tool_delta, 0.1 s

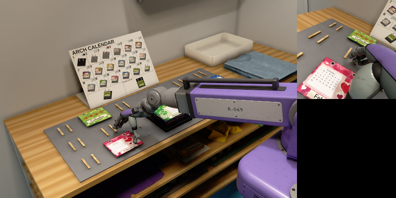R -141 729 967, -28 93 -23, -68 -3 74, 93, tips 15 -16 118, 21 109 116, 4 111 120, -12 111 116, -29 107 95. Base. Camera 785, -3 51 86, 100 6 0

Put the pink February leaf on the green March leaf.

R497499506500500500500t500501501i500499500m500499500r500499500l500500500 B500500500
